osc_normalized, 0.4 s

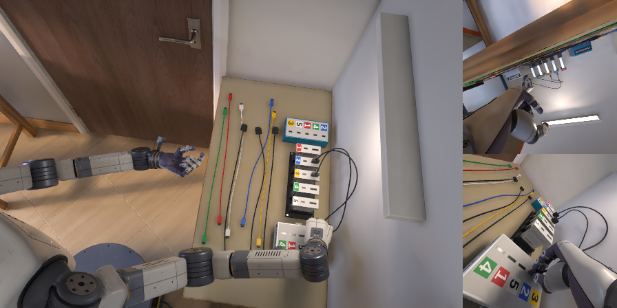R 540 -635 892, 13 -22 -97, 94 34 5, 2, tips 14 38 124, 23 55 125, 6 56 125, -10 43 56, -22 42 51. L 579 -181 937, 38 -48 79, 0 86 52, 10, tips 15 -29 124, 15 -65 125, 7 -44 74, -10 -40 66, -22 -39 60. Base. Camera 207 -480 2000, 37 17 -91, 50 -86 4

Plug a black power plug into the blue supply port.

[-0.015, -0.016, -0.134, 0.001, -0.005, 0.000, 1.00, 0.000, 0.000, 0.000, 0.000, -0.006, 0.000, -0.002, -0.006, 0.000, 0.000, 0.000, 0.000, 0.000, 0.000, 0.000, -0.013, 0.021, 0.007, -0.007, -0.004, 0.000, 0.79, 0.000, 0.000, 0.000, 0.000, 0.000, 0.000, 0.000, 0.000, 0.000, 0.000, 0.000, 0.000, 0.000, 0.000, 0.000, 0.000, 0.000, 0.000]
